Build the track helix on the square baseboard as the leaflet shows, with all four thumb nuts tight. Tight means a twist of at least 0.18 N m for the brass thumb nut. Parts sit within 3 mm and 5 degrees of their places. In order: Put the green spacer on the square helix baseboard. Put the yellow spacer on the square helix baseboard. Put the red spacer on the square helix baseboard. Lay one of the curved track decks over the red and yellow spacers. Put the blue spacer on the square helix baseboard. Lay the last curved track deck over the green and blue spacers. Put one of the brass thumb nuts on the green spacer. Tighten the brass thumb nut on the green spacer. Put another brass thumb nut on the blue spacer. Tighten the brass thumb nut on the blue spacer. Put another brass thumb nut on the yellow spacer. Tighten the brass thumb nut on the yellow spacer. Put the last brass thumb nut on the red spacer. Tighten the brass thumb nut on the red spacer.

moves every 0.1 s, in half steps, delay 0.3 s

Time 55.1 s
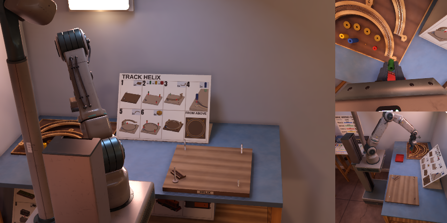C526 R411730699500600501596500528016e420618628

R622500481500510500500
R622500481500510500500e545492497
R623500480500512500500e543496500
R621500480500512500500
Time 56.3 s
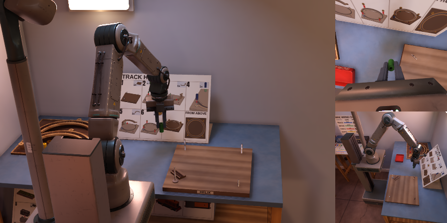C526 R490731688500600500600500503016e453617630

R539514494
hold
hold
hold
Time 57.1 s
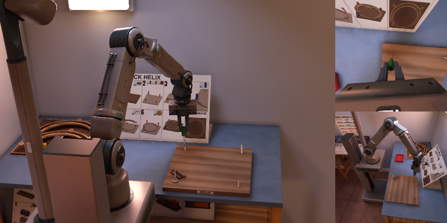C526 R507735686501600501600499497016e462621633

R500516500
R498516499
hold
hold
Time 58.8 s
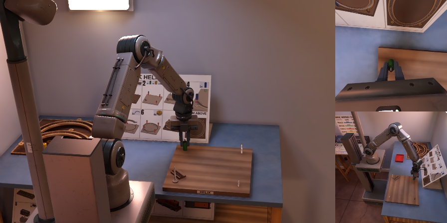C526 R507752687500600501600500497016e466630641

hold
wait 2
R500466500
R492436501
R452434506500494500500
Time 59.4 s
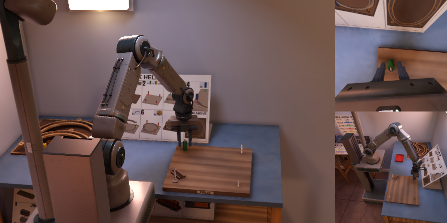C526 R507752687500600501600500497032e466630641

R409456514500490500500
R382478520500490500500
R375492519500490500500
R375498519499488502500
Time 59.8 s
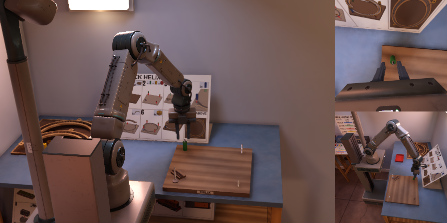C526 R501741687500600501600500500032e459622635

R374500520499488502500
R374500520500490500500e432496499
R372500519500490500500
R372500519500488500500
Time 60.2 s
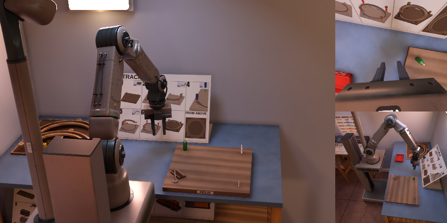C526 R474739691500600501600500508032e445619633

R374500520500488500500
R375500519500490500500
R374500520500490500500
R374500520500488500500
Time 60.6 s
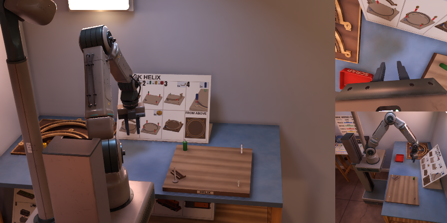C526 R446739695500600501599499516032e432619633

R374500520500488500500
R374500520499488502500
R374500520500490500500
R375500519502490501500e436528503
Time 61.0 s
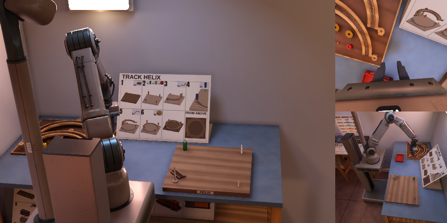C526 R419739699501600501597499524032e419622633

R375500519502488501500
R374502520500488500500
R374506520500490500500
R374512520502490501500
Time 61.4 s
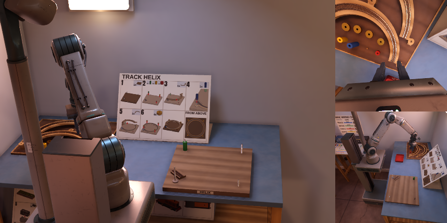C526 R392739702500600501595499532032e406628634

R381518518502488501500
R405530515500490500500
R433538510500492500500
R466528505
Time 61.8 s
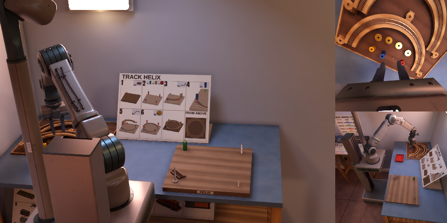C526 R365741706500600501592499539032e394639637

hold
hold
hold
hold
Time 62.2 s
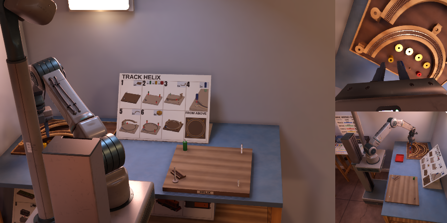C526 R352747708501600500590499544032e389647639

hold
hold
R502498501
hold
hold
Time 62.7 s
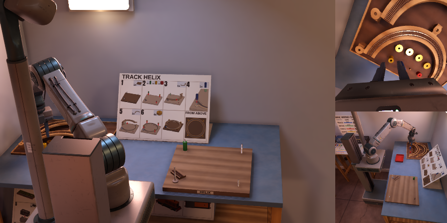C526 R352747708500600501590499544032e390647639

hold
R501524498
R501548498
R501558498
R498550499
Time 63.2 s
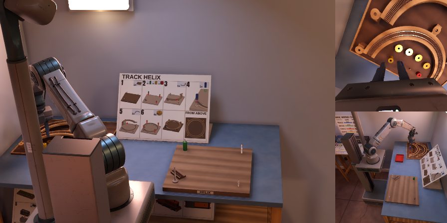C526 R352747708500600501590499544032e389648639

R500532497
hold
hold
R500498500500500500468
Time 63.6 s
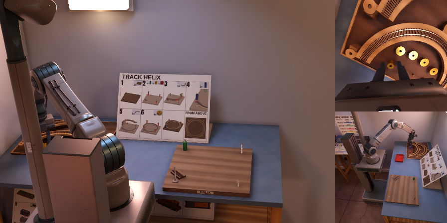C526 R353758707501600501590499544032e388653641

R500500500
hold
hold
hold
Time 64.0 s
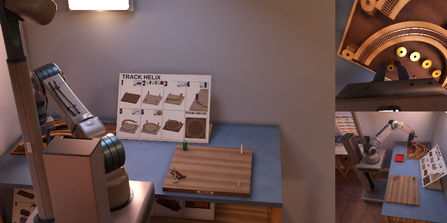C526 R353759707500600501590499544017e388653642

hold
R501468498500502500500
R507434498
R530408496500506500500
R558406492500508500500e533424471
R586420487499510502500e543420469
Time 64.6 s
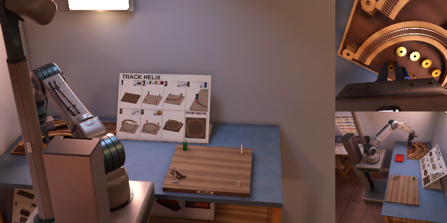C526 R353755707500600501590499543017e389649640

R605444480499510502500e553428472
R619466479498510499500
R623480480498510499500
R623490480500510500500
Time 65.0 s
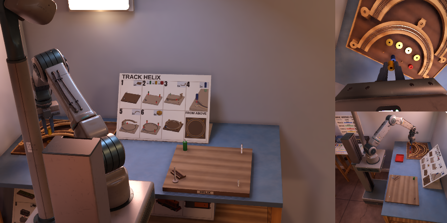C526 R366737705500600501593500537017e399633634

R625498478500510500500
R625500478498510499500
R623500477498510499500
R623500477500510500500
